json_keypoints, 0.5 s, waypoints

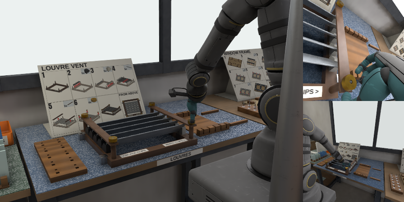R 435 -33 87, 0 0 -100, 78 -63 0, 27, tips 13 12 91, 13 66 91, 5 37 63. Base. Camera -312 571 421, 83 -49 -26, -51 -86 -1
{"arm": {"points": [434.8, -33.1, 207.4, 416.5, -18.0, 87.4, 453.2, -47.7, 87.3], "thumb": [13.3, 11.7, 90.8], "index": [13.1, 66.3, 91.4], "middle": [5.3, 36.8, 62.5]}, "base": [0.0, 0.0, 0.000]}

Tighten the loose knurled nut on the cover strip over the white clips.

{"arm": {"points": [434.8, -33.2, 199.2, 420.2, -21.5, 79.1, 449.7, -45.0, 79.2], "thumb": [13.3, 16.8, 90.7], "index": [14.5, 57.9, 91.2], "middle": [5.3, 35.8, 62.5]}, "base": [0.0, 0.1, 0.000]}
